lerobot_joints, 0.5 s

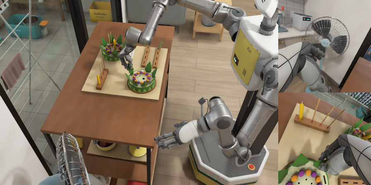R joints 93 58 -99 100 84 -71 105, 688 -239 105, -27 24 -93, 69 -62 -36, 3, tips 17 41 135, 26 60 136, 7 61 135, -10 43 70. L joints 24 24 14 137 25 -100 67, 600 341 228, 50 -53 -68, -78 -62 -9, 104, tips 9 10 133, 25 -112 135, 6 -113 135, -11 -113 131. Torso joints 691. Camera 793 961 1155, -9 -68 -73, -99 16 -3
{"right_j1.pos": 93.1, "right_j2.pos": 57.9, "right_j3.pos": -99.2, "right_j4.pos": 100.3, "right_j5.pos": 83.7, "right_j6.pos": -71.1, "right_j7.pos": 104.7, "right_grip.pos": 3, "right_thumb_x.pos": 16.9, "right_thumb_y.pos": 41.1, "right_thumb_z.pos": 134.8, "right_index_x.pos": 25.8, "right_index_y.pos": 59.9, "right_index_z.pos": 135.7, "right_middle_x.pos": 6.7, "right_middle_y.pos": 61.0, "right_middle_z.pos": 135.4, "right_ring_x.pos": -10.4, "right_ring_y.pos": 43.1, "right_ring_z.pos": 70.0, "left_j1.pos": 24.3, "left_j2.pos": 23.6, "left_j3.pos": 13.8, "left_j4.pos": 136.5, "left_j5.pos": 25.1, "left_j6.pos": -100.1, "left_j7.pos": 67.3, "left_grip.pos": 100, "left_thumb_x.pos": 8.8, "left_thumb_y.pos": 9.9, "left_thumb_z.pos": 133.1, "left_index_x.pos": 24.9, "left_index_y.pos": -112.4, "left_index_z.pos": 134.9, "left_middle_x.pos": 6.5, "left_middle_y.pos": -112.7, "left_middle_z.pos": 135.3, "left_ring_x.pos": -11.4, "left_ring_y.pos": -113.2, "left_ring_z.pos": 131.3, "t1.pos": 690.5}

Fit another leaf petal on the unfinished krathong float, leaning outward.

{"right_j1.pos": 91.7, "right_j2.pos": 57.4, "right_j3.pos": -99.5, "right_j4.pos": 100.0, "right_j5.pos": 82.3, "right_j6.pos": -70.2, "right_j7.pos": 105.4, "right_grip.pos": 0, "right_thumb_x.pos": 16.9, "right_thumb_y.pos": 43.2, "right_thumb_z.pos": 134.3, "right_index_x.pos": 25.3, "right_index_y.pos": 59.1, "right_index_z.pos": 135.6, "right_middle_x.pos": 6.6, "right_middle_y.pos": 59.5, "right_middle_z.pos": 135.3, "right_ring_x.pos": -10.4, "right_ring_y.pos": 43.2, "right_ring_z.pos": 70.3, "left_j1.pos": 24.3, "left_j2.pos": 23.6, "left_j3.pos": 13.8, "left_j4.pos": 136.5, "left_j5.pos": 25.1, "left_j6.pos": -100.1, "left_j7.pos": 67.3, "left_grip.pos": 100, "left_thumb_x.pos": 8.8, "left_thumb_y.pos": 9.9, "left_thumb_z.pos": 133.1, "left_index_x.pos": 24.9, "left_index_y.pos": -112.4, "left_index_z.pos": 134.9, "left_middle_x.pos": 6.5, "left_middle_y.pos": -112.7, "left_middle_z.pos": 135.3, "left_ring_x.pos": -11.4, "left_ring_y.pos": -113.2, "left_ring_z.pos": 131.3, "t1.pos": 690.6}
